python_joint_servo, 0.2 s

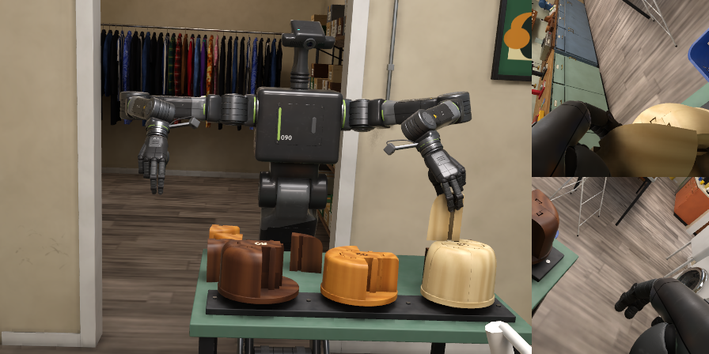R joints 100 89 -98 116 73 -60 32, 419 -419 263, 0 0 -100, 100 0 0, 70, tips 15 4 125, 24 89 126, 7 89 125, -9 40 66, -22 39 60. L joints 106 49 -109 93 59 -76 51, 561 348 277, -8 36 -93, -99 -15 3, 38, tips 15 -20 124, 24 -71 125, 6 -74 125, -10 -42 56, -22 -42 51. Torso joints 386. Base. Camera 2022 -219 623, -98 6 -20, 5 100 5
right.servo_j([1.741, 1.556, -1.703, 2.022, 1.268, -1.039, 0.552])
right.gripper.move(0.070)
right.move_thumb(0.015, 0.004, 0.125)
right.move_index(0.024, 0.089, 0.126)
right.move_middle(0.007, 0.089, 0.125)
right.move_ring(-0.009, 0.040, 0.066)
right.move_little(-0.022, 0.039, 0.060)
left.servo_j([1.850, 0.860, -1.908, 1.621, 1.035, -1.322, 0.882])
left.gripper.move(0.038)
left.move_thumb(0.015, -0.020, 0.124)
left.move_index(0.024, -0.071, 0.125)
left.move_middle(0.006, -0.074, 0.125)
left.move_ring(-0.010, -0.042, 0.056)
left.move_little(-0.022, -0.042, 0.051)
torso.move(0.386)
base.move(0.000, 0.000, 0.000)

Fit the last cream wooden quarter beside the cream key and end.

right.move_ring(-0.010, 0.039, 0.065)
left.servo_j([1.843, 0.862, -1.909, 1.624, 1.025, -1.316, 0.889])
left.gripper.move(0.023)
left.move_thumb(0.020, -0.063, 0.107)
left.move_index(0.021, -0.049, 0.118)
left.move_middle(0.005, -0.054, 0.118)
left.move_little(-0.021, -0.042, 0.050)
